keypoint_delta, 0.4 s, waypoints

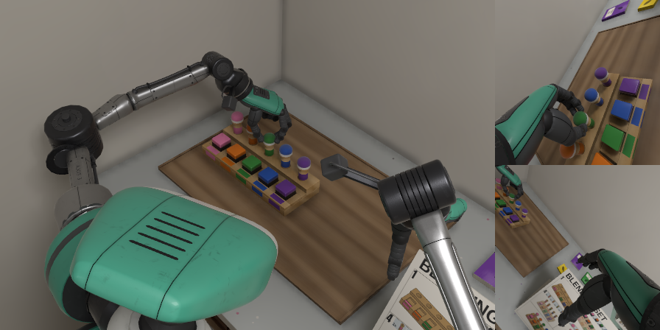R 208 648 540, 1 100 0, 52 0 85, 96, tips 15 -12 123, 21 106 124, 4 106 125, -13 107 122, -28 104 102. L 31 909 1075, 2 100 0, -100 2 -7, 21, tips 15 -29 124, 24 -65 125, 6 -65 124, -10 -43 56, -22 -42 51. Base. Camera 1009, -1 68 73, 100 2 0

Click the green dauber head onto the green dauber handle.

R501501502500499500500500500 L500513502512500499483501497t503472489i498514495m499514495r500500500l500500500 B500500500
